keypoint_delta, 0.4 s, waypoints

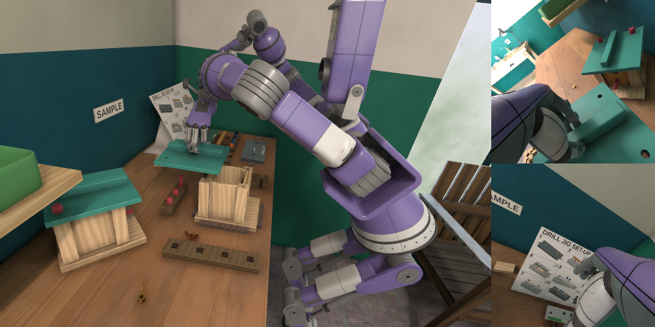R -66 151 1082, 0 100 0, -92 0 38, 96, tips 15 -12 123, 21 106 124, 4 106 125, -13 107 122. L -115 311 694, 0 100 1, 13 -1 99, 16, tips 16 -30 124, 25 -62 125, 6 -62 126, -10 -43 56. Base. Camera 516, 5 45 89, 99 -11 0

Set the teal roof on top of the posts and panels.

R500500500t500500500 L561506487498501482502501511t502479492i497510496m499512494r500500500 B500500500
